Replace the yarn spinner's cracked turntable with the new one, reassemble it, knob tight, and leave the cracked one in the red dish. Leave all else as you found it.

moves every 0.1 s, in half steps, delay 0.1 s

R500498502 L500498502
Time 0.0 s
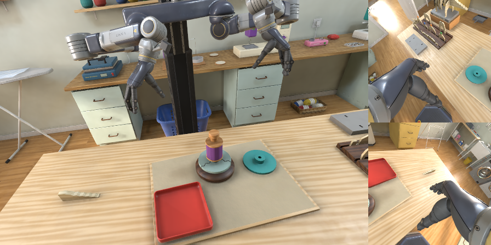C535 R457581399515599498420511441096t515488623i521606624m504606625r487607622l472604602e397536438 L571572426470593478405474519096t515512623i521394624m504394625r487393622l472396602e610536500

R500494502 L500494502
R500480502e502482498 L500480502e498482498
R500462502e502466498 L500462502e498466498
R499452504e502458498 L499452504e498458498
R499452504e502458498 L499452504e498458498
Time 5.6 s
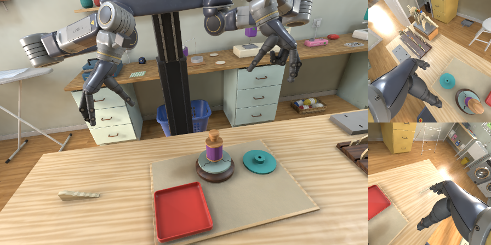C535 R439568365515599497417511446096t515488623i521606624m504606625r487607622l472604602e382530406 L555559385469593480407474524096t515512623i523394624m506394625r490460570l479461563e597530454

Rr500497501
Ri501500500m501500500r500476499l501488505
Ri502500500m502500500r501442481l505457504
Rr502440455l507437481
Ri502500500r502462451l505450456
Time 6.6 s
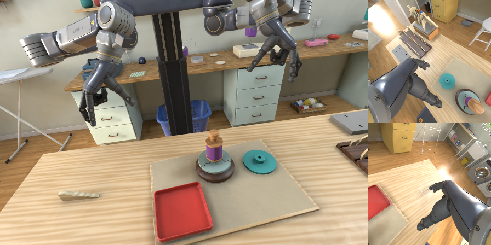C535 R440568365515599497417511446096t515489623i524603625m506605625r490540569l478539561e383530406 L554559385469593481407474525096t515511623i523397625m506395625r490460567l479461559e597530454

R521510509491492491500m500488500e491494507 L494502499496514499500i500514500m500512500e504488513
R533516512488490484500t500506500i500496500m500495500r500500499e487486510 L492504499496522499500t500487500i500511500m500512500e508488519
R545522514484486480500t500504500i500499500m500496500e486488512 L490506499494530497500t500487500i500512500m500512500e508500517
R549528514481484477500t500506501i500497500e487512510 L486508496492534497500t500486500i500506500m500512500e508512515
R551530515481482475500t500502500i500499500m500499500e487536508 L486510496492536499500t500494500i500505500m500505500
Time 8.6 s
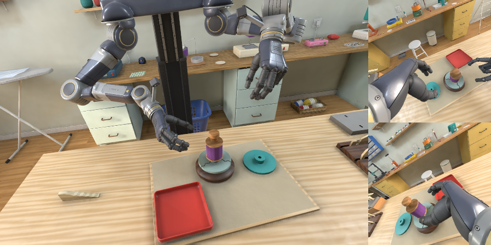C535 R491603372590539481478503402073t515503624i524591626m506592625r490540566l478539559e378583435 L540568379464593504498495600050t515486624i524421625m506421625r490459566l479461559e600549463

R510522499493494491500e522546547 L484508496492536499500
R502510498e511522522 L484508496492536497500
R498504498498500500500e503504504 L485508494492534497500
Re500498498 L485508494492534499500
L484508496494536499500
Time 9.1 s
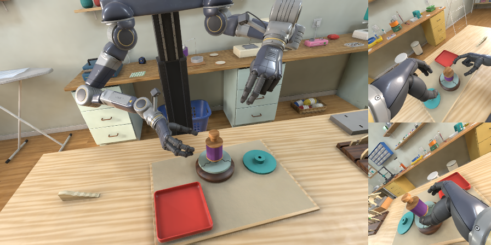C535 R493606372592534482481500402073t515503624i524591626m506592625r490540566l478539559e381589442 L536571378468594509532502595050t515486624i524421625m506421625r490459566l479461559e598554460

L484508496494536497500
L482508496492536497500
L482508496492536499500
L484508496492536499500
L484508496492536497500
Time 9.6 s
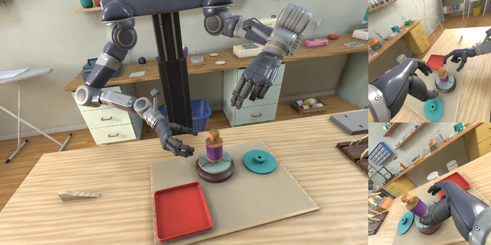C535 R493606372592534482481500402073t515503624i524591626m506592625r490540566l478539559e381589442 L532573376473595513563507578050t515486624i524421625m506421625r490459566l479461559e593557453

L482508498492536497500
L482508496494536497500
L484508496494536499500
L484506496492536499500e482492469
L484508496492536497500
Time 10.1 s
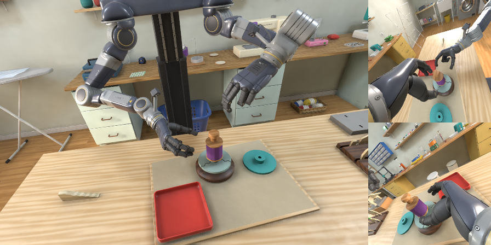C535 R493607372592534482481500402073t515503624i524591626m506592625r490540566l478539559e381589442 L527576374480597515585510551050t515486624i524421625m506421625r490459566l479461559e588557444

L484508496492536497500
L482506498492536499500
L484508498492534499500
L484508496494534497500e474482468
L484508496494536497500e474474466
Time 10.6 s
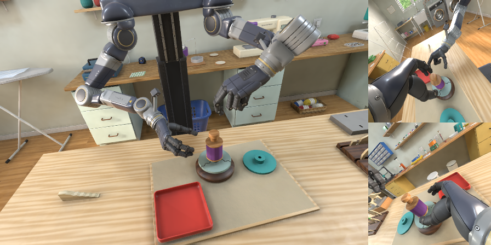C535 R493606372592534482481500402073t515503624i524591626m506592625r490540566l478539559e381589442 L524578373486598514597511522050t515486624i524421625m506421625r490459566l479461559e583555437

L484508498492536497500e472478466
L484508498492536499500e468486468
L484506496492536499500
L484508498492536497500
L484508498492536497500
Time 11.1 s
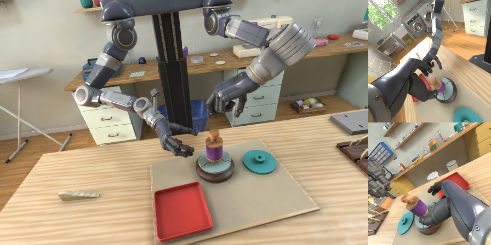C535 R493606372592534482481500402073t515503624i524591626m506592625r490540566l478539559e381589442 L519581371493599511598509483050t515486624i524421625m506421625r490459566l479461559e573550427

L484508498494536497500
L484508498494536497500
L484508496492536499500
L484508496492534499500
L484508498492534497500
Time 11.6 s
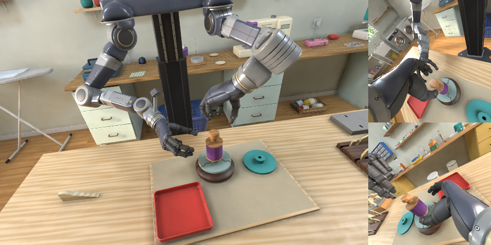C535 R493606372592534482481500402073t515503624i524591626m506592625r490540566l478539559e381589442 L515584369497600506587506450050t515486624i524421625m506421625r490459566l479461559e562546420

L486508500492536497500
L486506500494534497500e458476481
L488506498494530499500
L492504499496522499500
L496502501498514500500
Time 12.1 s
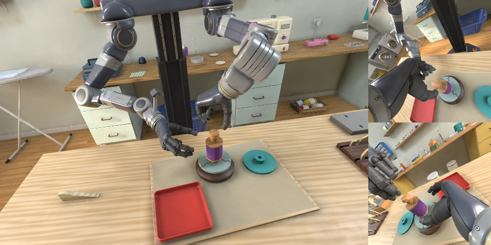C535 R493606372592534482481500402073t515503624i524591626m506592625r490540566l478539559e381589442 L512586368500600501568501427050t515486624i524421625m506421625r490459566l479461559e552542416

L498500502498506500500
hold
hold
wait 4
R501498504 L501498506
hold
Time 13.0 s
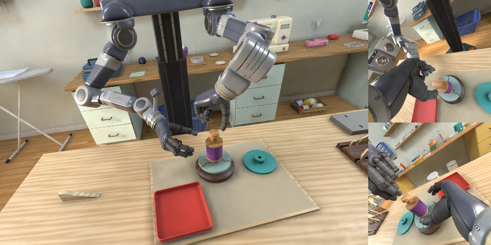C535 R493606372592534482481500402073t515503624i524591626m506592625r490540566l478539559e381589442 L511586368500600500566500425050t515486624i524421625m506421625r490459566l479461559e551542416

R499498504
L501500504
hold
R502498502t500502500i500499500m500498500 Lt500498500i500502500m500502500
R508502501t500506500i500498500m500497500 L500502502t500496500
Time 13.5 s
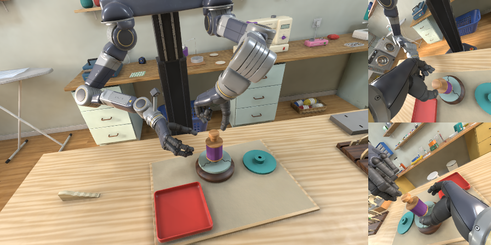C535 R493606372592534482481500402073t515503624i524591626m506592625r490540566l478539559e381589442 L511586368500600500567500425050t515486624i524421625m506421625r490459566l479461559e552542416

R516506500t500501500i500499500m500499500 L500510502t500499500i500501500m500501500
R529512496t500507500i500496500m500496500 L500520502t500496500i500502500m500502500
R541516491t500501500i500499500m500498500 L500526502t501485498i499508499m500508498r500500498l500499498
R547518492t500504500i500498500m500498500 L500528502t500498500i500501500m500501500r500501500l501500500
R545516492t500499500i500499500m500499500 L502526502t500502500i500500501m500499500r500500501l500500501
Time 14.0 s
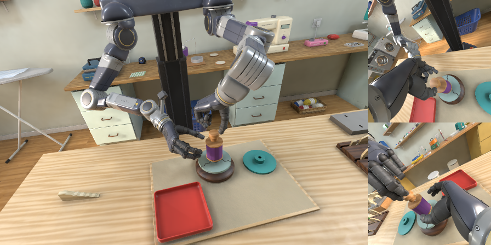C535 R501610370592534482481500402064t515509624i524588625m506588625r490540566l478539559e390594439 L511592368500600500567500425033t516475624i523427625m506427624r490460565l479461558e551545416

R539510495 L501520504t499507501i500498501m500497501
R533506498i500499500e530508484 L499512504t499500500i500502500m500501500
R524502499e522504485 L499506504t500495500i500507499m500505500
R514500498
R508500501 Lt500495500i500505500m500505500
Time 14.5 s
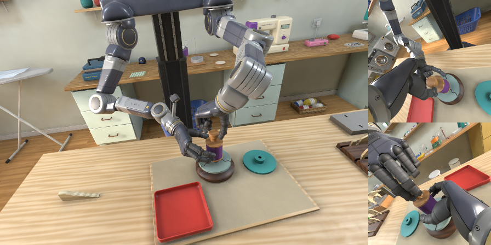C535 R509612368592534482481500402064t515508624i524587625m506587625r490540566l478539559e396597437 L511595368500600500566500425035t515478624i524429625m506427625r490459566l478461560e551547416

Lt500499500i500504500m500505500
R500498502 Lt500501500i500504500m500505500
Rt500501500i500499500m500498500 Li500505500m500505500
Rt500505500i500495500m500495500 Lt500496500i500501500m500501500
Lt502479494i499508497m500508496r500500498l501500498
Ri500495500m500495500 Lt504464487i498516494m499515493r500500497
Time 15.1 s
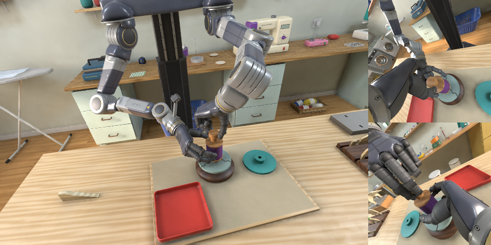C535 R510612368592534482481500402058t515510625i524584625m506584625r490540566l478539559e397597436 L511595368500600500567500425028t515476625i524434626m506433626r490459566l478461560e551547416

Rt500504500i500495500m500495500 Lt505459481i497520492m499520490l501499497
Rt500504500i500495500m500495500 Lt505461482r500500497l501500497
Ri500495500m500495500 Lt505460482i497521492m499521491r500500497
Rt500501500i500499500m500498500 Ll500500498
Rt501519497i499491499m500491498r500501498l501500499 Lr500500497l500500498
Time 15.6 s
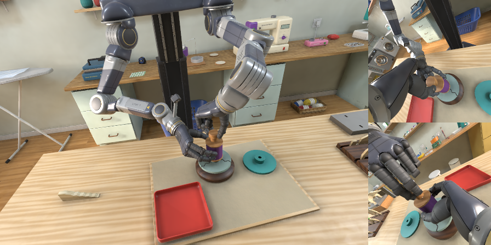C535 R510612368592534482481500402050t515514625i524579626m506579626r490540566l478539559e397597436 L511595368500600500566500425024t515473624i524435625m506433625r490460562l479461556e551547416

Rt502535491i498483497m500483495r500500497l501500497
Rt504543486i498478495m500478493 Lm501521490r500500497l500499498
Rt504541486i498478495r500500497l501500497
Rt504543485i498475494m499476492r500500497l501501497
Lt506460481r499499498l500499498
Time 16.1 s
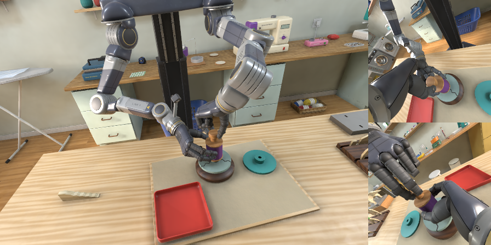C535 R510612368592534482481500402046t515517624i524578625m507578625r490540562l479539556e397597436 L511595368500600500566500425023t515473624i525436625m507434625r491460558l479460553e551547416

Rr500500497l500500498
Rt504543484i498476494l500500498
R500502502 Lr500499499l500499499
R500504502r500501498l500501498
R500504502 L500498502500492500500
L500498502500480500500
Rr500501499l500501499 L500498502498468500500
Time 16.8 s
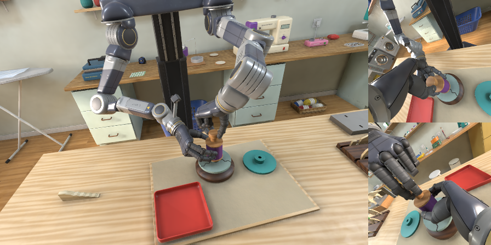C535 R510612368592534482481500402045t516517625i524577625m506578625r490540558l479540552e398598437 L511595368500600500568500427023t515473624i525436625m507433625r490458556l478458551e551547417

L500498502498456500500
L500498502500444500500e557520527
Rr500501499 L498498500500436500500t512460481i495518493r500499500
L498498498498430500500
L500498498498422502500t517460481m497524489
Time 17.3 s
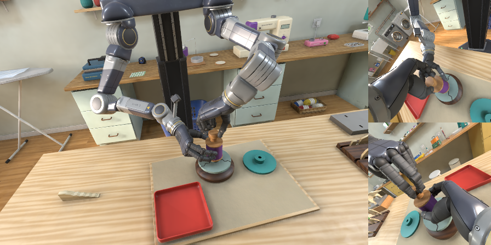C535 R510612368592534482481500402045t516517624i525577625m506578625r490542557l478541551e398598437 L511595369501600501593500463022t507472623i525438624m508432625r490458556l478458551e565553423

L500498498498418502500e560524550
L502500498498418500500
L504500502500416500500t506460481i496521492m500521490
L503500504500412500500
L503500504500410500500t501461482i497523491m501519491
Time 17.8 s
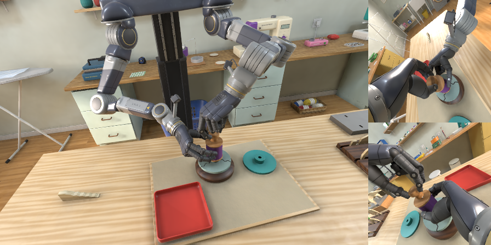C535 R510612368592534482481500402045t516517624i525577625m506578625r490542556l478541551e398598437 L511595368500600501590500544022t521472624i523434625m504435625r490457556l478458551e581560438

L501500504500410500500
R500504502 L501500504500410498500t500462482
L501500504500408498500
L502500502500406498500t499462482
L502500502500400498500
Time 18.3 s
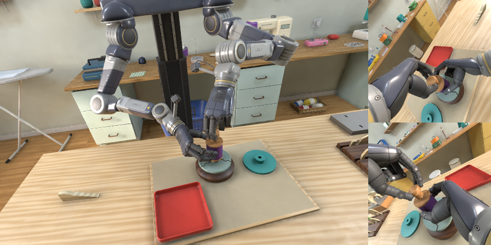C535 R510612368592534482481500402045t516517624i525577625m506578625r490542556l478541551e398598437 L511595368499600501534500594023t521472624i523434625m505435625r490457556l478458551e582559439

L502498502500396498500e435498443
L502498502500394498500t498461482
L502498502500396498500e412498444
L502498502500406498500t497461482
L502498502500420498500
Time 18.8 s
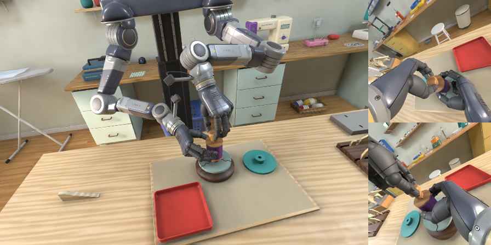C535 R510612368592534482481500402045t516517625i525577625m506578625r490542556l478541551e398598437 L511595368499600500442499581023t519472624i523434625m505435625r490457556l478458551e564560425

L501498504500448500500e456496482
L503498504500478500500
hold
L503498504500500500500
Lt499461482i497521492
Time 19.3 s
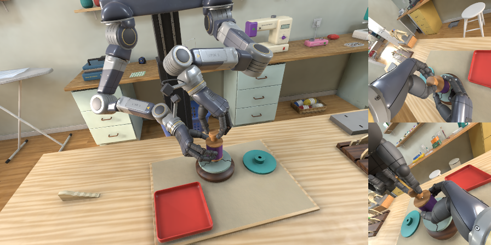C535 R510612368592534482481500402045t517517625i525577625m506578625r490542556l478541551e398598437 L511595368500600500414500551023t517473624i523435625m505434625r490457556l478458551e553560421

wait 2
Lt499475491i499513496m500513495
Lt500496499i500502499m500502499
Lt500501500i500499500m500499500
Lt500502500i499497500m500498500
Lt499503500i499497500m500497500
Lt499506500i500494500m500494500r500501501l500501501
Li500494500m501495500r500503503
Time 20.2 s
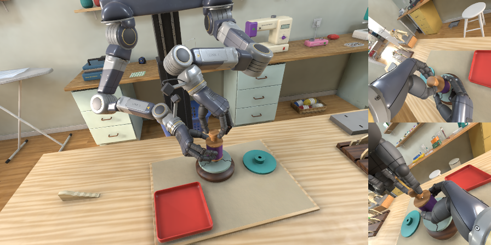C535 R510612368592534482481500402045t517517625i525577625m506578625r490542556l478541551e398598437 L511595368500600500414500551031t517477624i523431625m505431626r490457556l478458551e553560421

Rt501543484i497476494r499501499 Lt499503500i501497500m501497500r500502506l501502505
L500500502500506500500t499500500r500501504l501501504
L500500502500518500500t499499500r500500503l501501506
L500500502500536500500r500500502l500501504
L502500502500564500500t500499500r500500502l500501504e560492522
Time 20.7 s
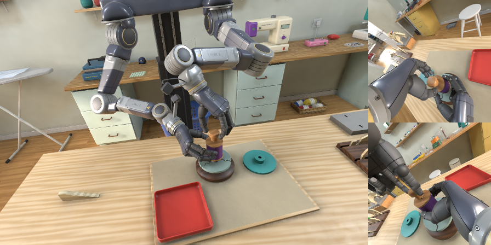C535 R510612368592534482481500402045t516517624i524577625m506578625r490543556l478541551e398598437 L511595368500600500419500559038t515480624i524427625m506427626r490460562l479460557e557560422

L502498500500588500500t500499500r500500502l500500502
L502498502500602500500r500500502
L499500504500606500500r500500502e585500559
L500500502500606500500r500500502
L500498502500602502500e560490550
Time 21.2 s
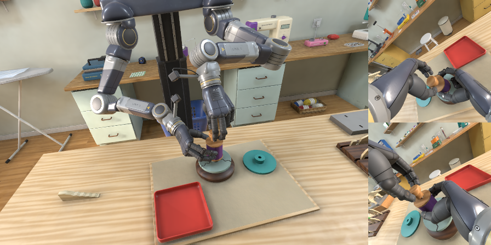C535 R510612368592534482481500402045t516517624i524577625m506578625r490543556l478541551e398598437 L511595368501600501495499600037t515479624i524427625m506427626r490460565l479461560e578559435

L500498502500596502500
L502498500500590502500e524490521
L500498498500586502500
L500498498500586502500
L500498500500590500500
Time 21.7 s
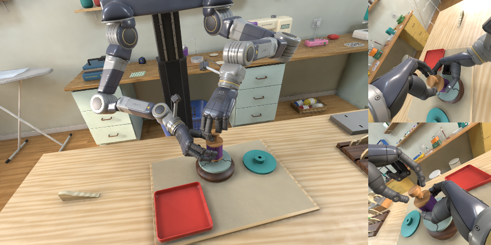C535 R510612368592534482481500402045t516517624i524577625m506578625r490543556l478541551e398598437 L511595368500600500568499574037t515479624i524427625m506427626r490460566l479461560e584557440

L500498502500594500500
L498500502500598500500
L498500502500604500500e433472437
L498500502500606500500e422454434
L500498500498602500500
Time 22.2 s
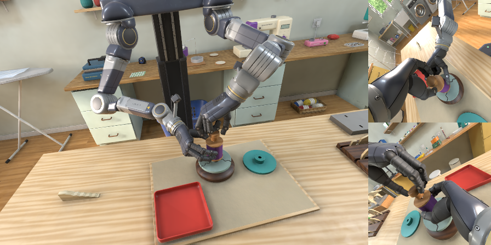C535 R510612368592534482481500402045t516517624i524577625m506578625r490543556l478541551e398598437 L511595368500600501600500492037t515479624i524427625m506427626r490460566l479461560e572555429

L500498500500594500500t500496500i500504500m500505500
L500498502500568500500t500495500i500505500
L502498502500540500500t500495500m500506500
L504500502500518498500t499500500i500505500m501506500
L502500502498498498500i500505500m501506500
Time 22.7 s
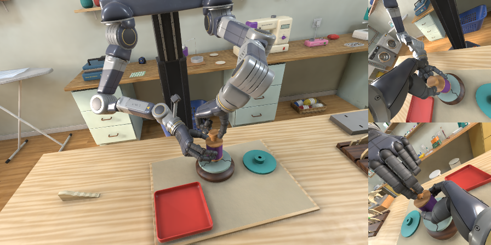C535 R510612368592534482481500402045t516517624i524577625m506578625r490543556l478541551e398598437 L511595368499600500569501427029t516476625i524431625m506432626r490460566l479461560e552546417

L502500502498474498500t499499500i499500500m500501500e531504510
L504502502500452500500t501491498i499501499m500503498r500500499l500500499
L504502501500424500500t502484497i499504499m499506497r500500497l500500497
L504502501500402500500t503481495i499508498m499509496l501500497e598536557
L504500502498392500500r500500497
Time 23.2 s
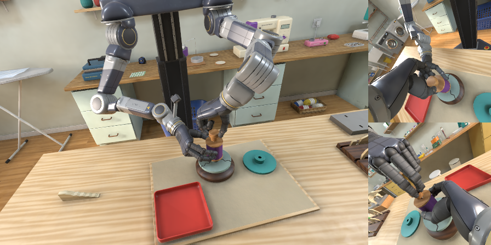C535 R510612368592534482481500402045t516517624i524577625m506578625r490543556l478541551e398598437 L511595368501600500588500453027t514475624i523433625m506434626r490460565l478461558e562550421

L501500504498390502500i499509497m500510496r500500497l501499498e586526569
L500500502500396502500l500500498
L500500502500404502500i499509498r500500497l500500498
L499498504498408502500r500500497l500500498e538490535
L499498504498412502500e524488521
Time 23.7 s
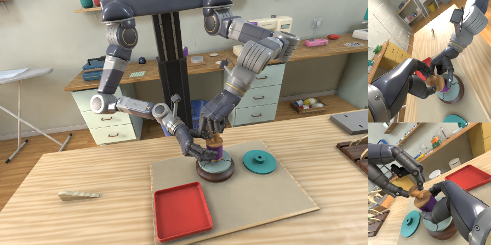C535 R510612368592534482481500402045t516517624i524577625m506578625r490543556l478541551e398598437 L511595368501600500584499554025t515474624i524433625m506434625r490460560l479460554e585554439

L499500504500416502500r500499498l500499498
L498498502500416500500
L498498502500414500500
L498500502500406500500t503483496r499499499l500499499
L498500502500398500500e442498446
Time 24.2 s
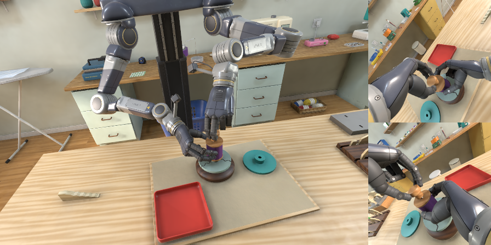C535 R510612368592534482481500402045t516517624i524577625m506578625r490543556l478541551e398598437 L511595368500600501526500596025t515474624i524433625m506434625r491459558l479459552e584552437

L498498502498392498500
L498498502500390498500r500499499l500500499e407500436
L498498500500396500500
L498498500500408498500e417502459
L498500502500434498500t502491498i499504499m500504499e439486470
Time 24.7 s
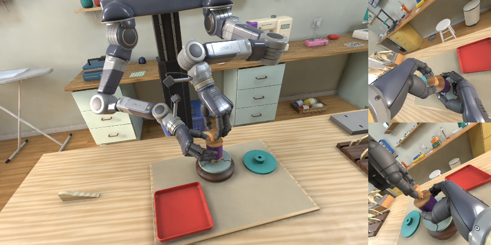C535 R510612368592534482481500402045t516517624i524577625m506578625r490543556l478541551e398598437 L511595368499600500434499575025t515474625i524434625m506434625r490458556l478458551e564553423

L500500502500468498500t501500500i500499500m500499500l500500501
L500498502500496500500t501501500i500498500m500498500r500501500e501480496
L500498502500516500500t501503500i500497500m500497500e518476502
L500500502500542500500t501503500i500496500m500497500
L500500500500572500500t500504500i500496500m500495500r500501502l500500501e561488526
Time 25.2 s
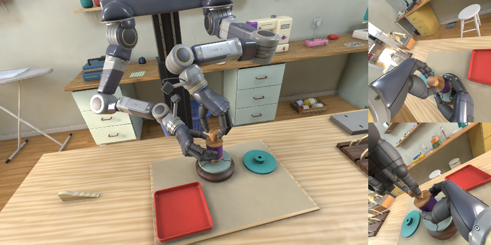C535 R510612368592534482481500402045t516517624i524577625m506578625r490543556l478541551e398598437 L511595368500600500420500560031t515477625i524431625m506431626r490459557l478459552e561548420

L502500502500592500500r500501504l501501504
L501500504500602500500t500501500l500501503
L502498502500606500500r500500506l501502505
L502498502500602500500
L500498502500596502500r500500504
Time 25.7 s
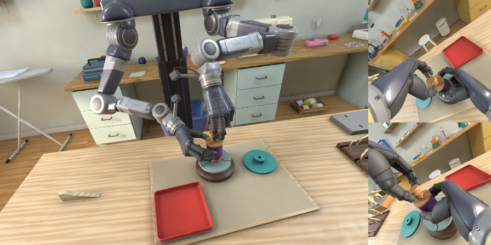C535 R510612368592534482481500402045t516517624i524577625m506578625r490543556l478541551e398598437 L511595368500600501489499599037t515479625i524427625m506427626r490460561l478460556e578548431

L500498502500590502500l500500502e537502539
L500498500500584502500r500500502
L500498498500580502500
L500500500500580502500
Rm500478493 L500500500498582500500
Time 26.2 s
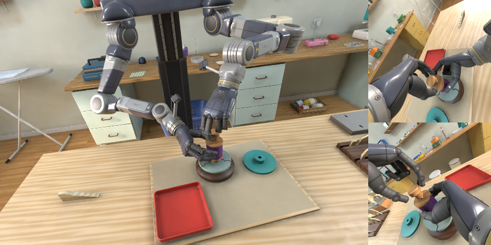C535 R510612368592534482481500402045t516517624i524577625m506578625r490543556l478541551e398598437 L511595368500600501572499570037t515479625i524427625m506427626r490460566l478461559e585551439

L500500500498588500500
L498500502500596500500e450502453
L498500502500602500500
L500498502500606500500
L500500502500604500500e408460434
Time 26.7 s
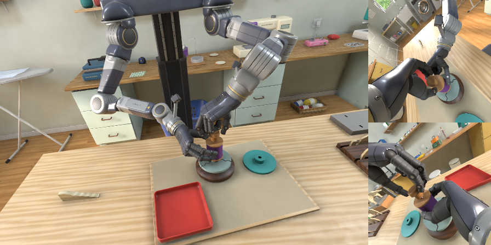C535 R510612368592534482481500402046t516517624i524577625m507578625r490543556l478541551e398598437 L511595368500600500600500498037t515479625i524427625m506427626r490460566l478461559e575552430

L500498500498598500500t500498500i500502500m500502500
L500496500498576498500t500494500i500505500m500505500
L499498504500550498500i500505500m500505500
L502500502500526498500t500495500i500505500m500506500
L502500502t500500499i500505500m500506500
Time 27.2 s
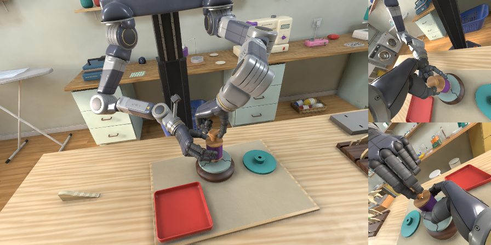C535 R510612368592534482481500402046t516517624i524577625m507578625r490543556l478541551e398598437 L511595368500600500569500428030t515476625i524431625m506431626r490460566l478461559e553544417

Li500501500m500503500
Lt500492498i499503499m500502498r500500499l501500500
Lt501484497i499505498m500504497r500500497l501500498
L502500502500498500500t501480496i499508498m500507497
L502500502500496500500r500500497l501500497
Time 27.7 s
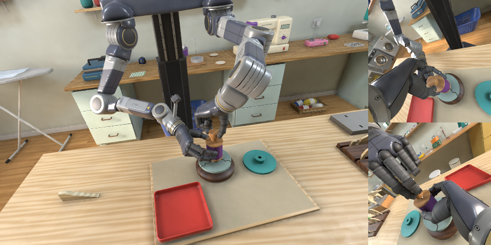C535 R510612368592534482481500402046t516517624i524577625m507578625r490543556l478541551e398598437 L511595368500600500567500425026t515474624i524433625m506433625r490460564l479461558e551544416

L500500502500480500500i499509498r500500497
L499500504500460500500m499509497r500500497l501500498e548508518
L502500502498434500500t502483495r500500497l500500498
L502502502498408500500
L502500502500394502500t503483495r500500497l500500498e600528565
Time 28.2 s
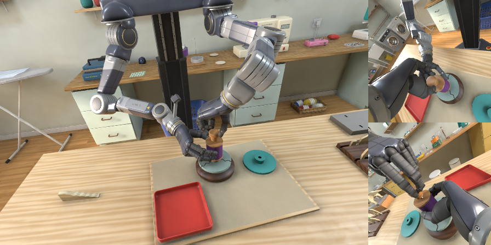C535 R510612368592534482481500402046t516517624i524577625m507578625r490543556l478541551e398598437 L511595368501600500590499457025t514473624i524433625m506433625r490460560l479461555e562546420

L502500502500392502500
L500500502500398502500r500499498l500499498
L500500502498406502500e554490547
L500500502498412500500
L500500502500416500500r499499499l500499499
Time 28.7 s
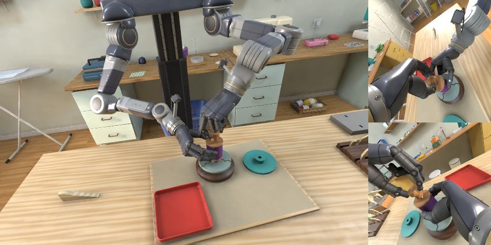C535 R510612368592534482481500402045t516517624i524577625m507578625r490543556l478541551e398598437 L511595368501600500583500556025t514473624i524433626m506433625r491459557l479460552e586547438

L500500502500420502500e507478505
L500500502500422500500
L500500502502420500500i498509497r500499499l500499499
L500500500500418500500
L500500500500410500500
